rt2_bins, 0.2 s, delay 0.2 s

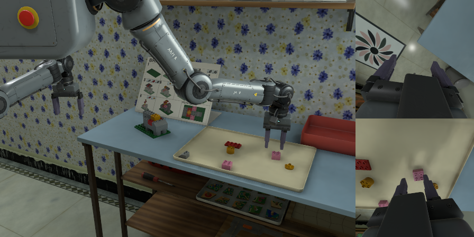R 324 -712 59, 0 1 -100, -19 -98 -1, 44. L 446 125 131, 0 0 -100, 0 -100 0, 94. Base. Camera -807 -444 626, 92 8 -38, 8 -100 -1

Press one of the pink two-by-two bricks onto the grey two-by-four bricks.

0 128 127 127 128 128 127 135 128 128 128 128 128 128 0 128 128 128
